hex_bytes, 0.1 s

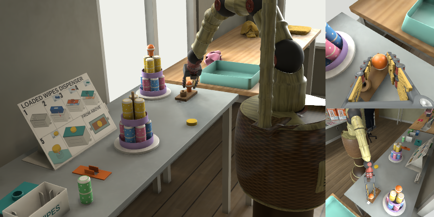R 105 840 2283, -10 76 64, 99 0 16, 41. Camera 901, -2 39 92, 100 5 0

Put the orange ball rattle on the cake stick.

8377E1755800800800B55
